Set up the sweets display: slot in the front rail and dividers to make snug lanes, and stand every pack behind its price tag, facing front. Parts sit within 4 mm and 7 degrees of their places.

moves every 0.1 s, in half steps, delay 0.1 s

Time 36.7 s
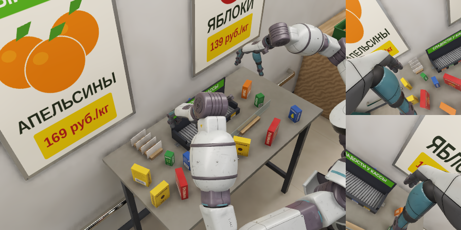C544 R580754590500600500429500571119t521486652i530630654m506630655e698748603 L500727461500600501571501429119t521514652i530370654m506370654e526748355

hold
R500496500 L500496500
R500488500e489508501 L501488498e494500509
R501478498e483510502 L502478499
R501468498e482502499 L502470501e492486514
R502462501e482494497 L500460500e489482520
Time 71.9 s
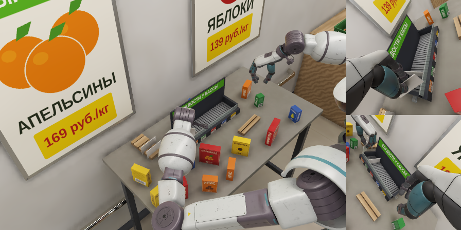C544 R595765578500600500406500534024t521536653i534580655m509580654e730725549 L499797531486598511479507403000t522451653i534433654m509433654e483760388

L558502604499580498500
L545506590501564498500
L531512562501544498500
L515514529501522498500
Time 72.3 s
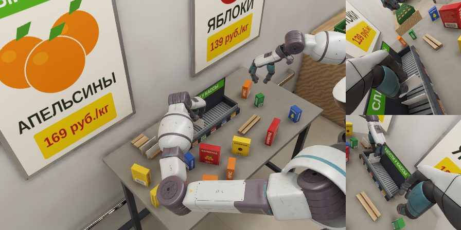C544 R595766579500600500406500534024t521536653i534580655m509580654e730725549 L511798550494599515432507427000t522451653i534433654m509433654e488758413

L506506510
hold
hold
hold
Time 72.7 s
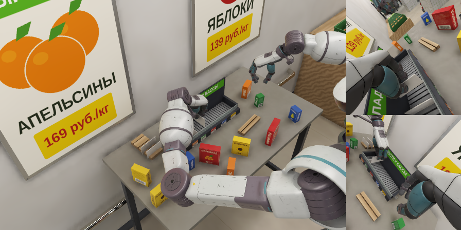C544 R594765578500600500406500534024t521536653i534580655m509580654e730725549 L513799554496599516425508434000t522451653i534433654m509433654e491758419

hold
hold
L496510507502504499500
L493520513505506495500
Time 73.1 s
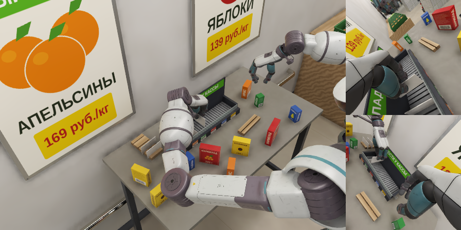C544 R595766578500600500406500534024t521536653i534580655m509580654e730725549 L514800554496599516425508434000t522451653i534433654m509433654e491759420

L494538509508504492500
L496552501510500492500
L499560496510500494500
L499556496509500498500
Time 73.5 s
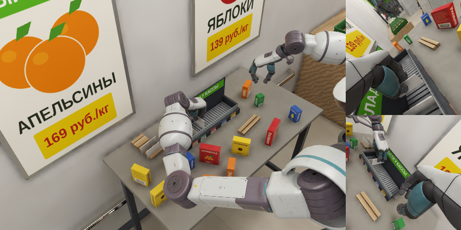C544 R595766578500600500406500534024t521536653i534580655m509580654e730725549 L513806556501598521424514436000t522451653i534433654m510433654e493763419

L497534495
L495518495
L493504494
L495506495499500502500
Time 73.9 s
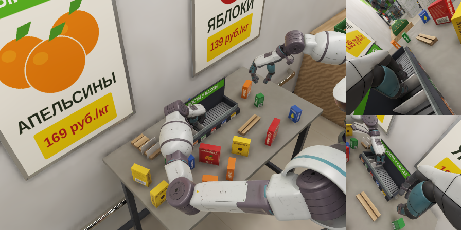C544 R595765578500600500406500534024t521536653i534580655m509580654e730725549 L512814555502597525424517437000t522451653i534433654m510433654e495768416

L500506500495500503500
L504506509490500506500
L505510512488500505500e501480529
L506514508490500506500
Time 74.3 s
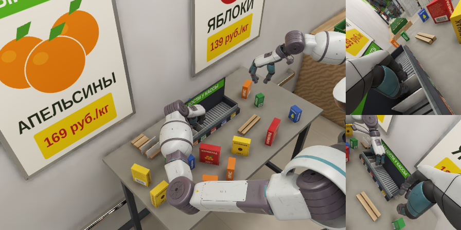C544 R594765578500600500406500534024t521536653i534580655m509580654e730725549 L512815555500598522424514437000t522451653i534433654m510433654e495767418

L503512503495500505500
hold
hold
hold
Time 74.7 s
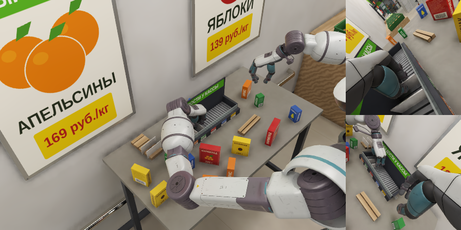C544 R595765578500600500406500534024t521536653i534580655m509580654e730725549 L512817556497598517424509436000t522451653i534433654m510433654e495765421

hold
L500502500t502487496i499506498m499507497
L500500500t499500500i500501500m500501500
Lt500501500i500499500m500499500
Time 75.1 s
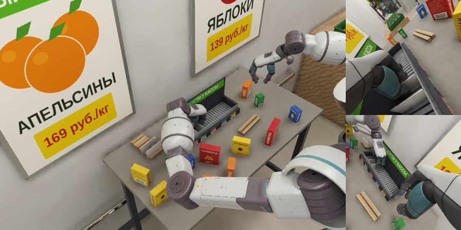C544 R595766578500600500406500534024t521536653i534580655m509580654e730725549 L513817556497598517424509436000t522451653i534433654m509433654e495765421

hold
Lt500500499i500499499m500499499
L500498500i500499500m500499500
L499484498t500504500i500495500m500494500
L496468493500496500500t500510500i500490500m500489500
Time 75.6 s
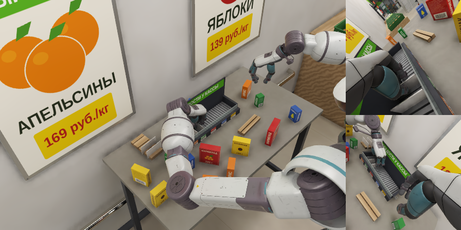C544 R595766578500600500406500534024t521536653i534580655m509580654e730725549 L513817556497598517424509436002t521453653i534431654m510431654e495765421

L489446470500480500500t500511500i500490500m500489500
L483436440500460500500
L470446408500442500500m499498500
L464466391500430500500
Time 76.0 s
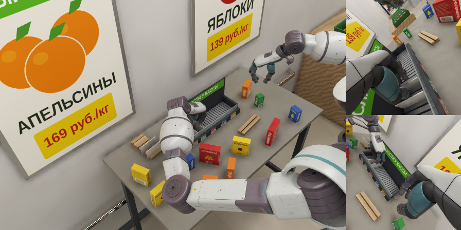C544 R595766579500600500406500534024t521536653i534580655m509580654e730725549 L510808550494598516433508426023t521464653i534421654m510420654e490763412

L453484393499424498500
L443488409501424498500
L423490430500424500500
L405494451498424499500
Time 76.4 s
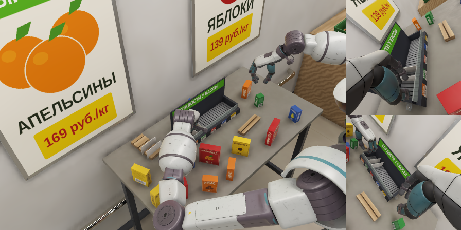C544 R595765578500600500406500534024t521536653i534580655m509580654e730725549 L501802529488599512477509403025t521465653i534420654m509420654e484762386

L384492476498424499500
L371494495498426501500e502504517
L365496510498430501500e502502540
L365500519499434502500e505502553
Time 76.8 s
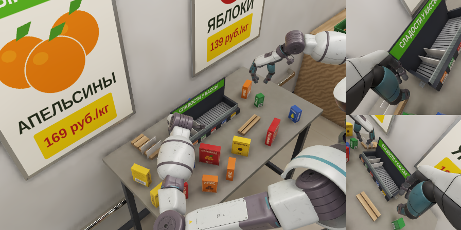C544 R595765578500600500406500534024t521536653i534580655m509580654e730725549 L479800522485599504529508405025t521465653i534420654m509420654e485763381

L375512521499440502500
L392526517499448504500
L431538511497466503500
L467538506499484502500
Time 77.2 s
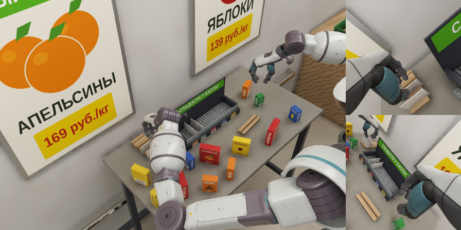C544 R595765578500600500406500534024t521536653i534580655m509580654e730725549 L454802525485599497565508424025t521465653i534420654m509420654e486764391

L491524504499496502500
hold
L500502500499500502500
hold
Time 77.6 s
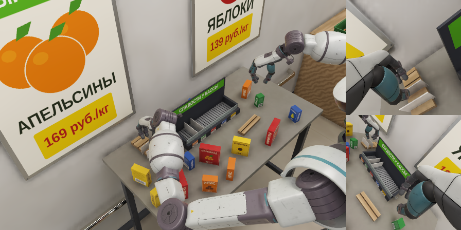C544 R595765578500600500406500534024t521536653i534580655m509580654e730725549 L450807526485599496570508429025t521465653i534420654m509420654e488766394

hold
hold
L500516500i500501500m500501500
L498532499t500497500i500504500m500504500
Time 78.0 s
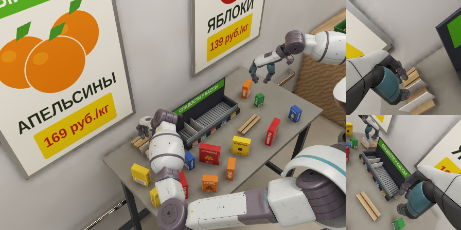C544 R595765578500600500406500534024t521536653i534580655m509580654e730725549 L450807526484599496570508429025t521465653i534420654m509420654e488766394

L500544500
L499540502i500504500m500504500
L499528502t500498500i500504500m500504500
L500514500t500498500i500504500m500504500
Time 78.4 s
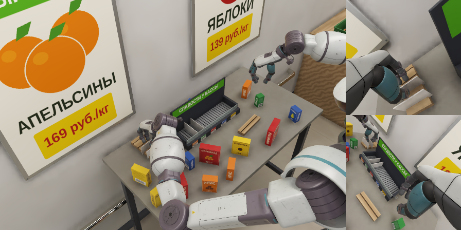C544 R595765578500600500406500534024t521536653i534580655m509580654e730725549 L450814526484599495570508429018t522462653i534424654m509424654e489769394

L500502500t500498500i500504500m500504500
Lt500497500i500505500m500504500
Li500505500m500504500
Lt500497501i500505500m500504500
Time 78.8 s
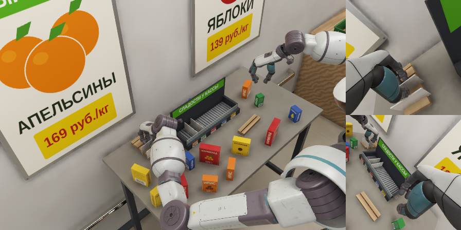C544 R595765578500600500406500534024t521536653i534580655m509580654e730725549 L450816526484599496570508429011t522460653i534429655m509429654e490770394

Lt500497501i499505500m500504500
Lt500496500m500504500
Lt499494500m500503500
Lt500498500m501500500
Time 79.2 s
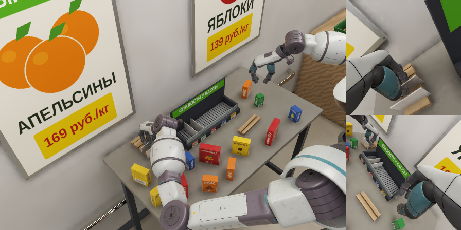C544 R595765578500600500406500534024t521536653i534580655m509580654e730725549 L450816526484599496570508429002t522457654i534435655m509434654e490770394

Lt501489497i499506498m500503498
Lt502480492i498511495m499509495
Lt503473488i497514493m498512493
Lt503475489i496514494
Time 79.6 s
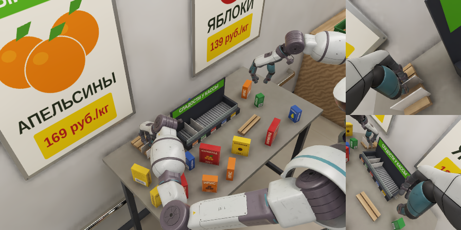C544 R595765578500600500406500534024t521536653i534580655m509580654e730725549 L450816526484599496570508429000t522453653i534435655m509435654e490770394

Lt503474490i496514495m499512494
L500490500i496515494e494492500
L500474500e490486499
L504442501e485476500
